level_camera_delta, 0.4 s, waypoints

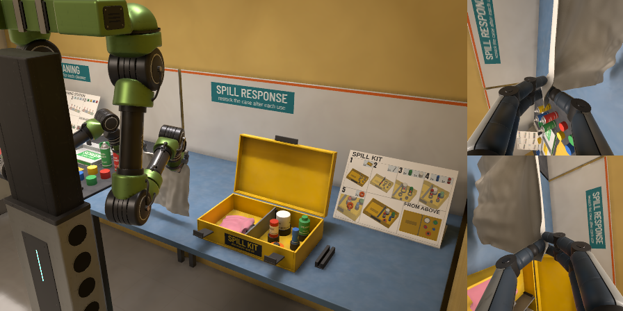R -205 625 1494, 13 44 89, 26 -88 40, 0, tips 0 -6 145, 12 4 146, -12 3 147. L -393 624 1614, 47 50 73, -27 87 -42, 0, tips 0 2 145, 12 -5 147, -12 -6 147. Base. Camera 1736, 0 38 93, 100 1 0

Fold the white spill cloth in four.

R498526496498500501500t500521488i500485492m500482491 L497526496499500500500t500478486i500518491m500519490 B500500500
